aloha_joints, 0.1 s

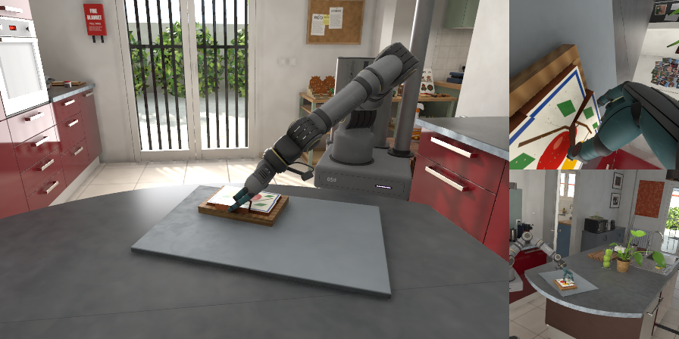R joints -35 49 -58 102 5 16 -11, 524 -208 48, -24 -64 -73, 97 -20 -15, 44, tips 13 1 105, 13 79 105, 5 36 62. Torso joints 573. Base. Camera 1204 88 401, -88 -34 -35, -36 93 1
[-0.604, 0.853, -1.021, 1.783, 0.090, 0.277, -0.200, 0.55, 0.013, 0.001, 0.105, 0.013, 0.079, 0.105, 0.005, 0.036, 0.062, 0.573, 0.000, 0.000, 0.000]

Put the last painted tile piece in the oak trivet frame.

[-0.620, 0.842, -1.031, 1.817, 0.087, 0.261, -0.200, 0.54, 0.013, 0.001, 0.105, 0.013, 0.078, 0.106, 0.005, 0.036, 0.063, 0.573, 0.000, 0.000, 0.000]
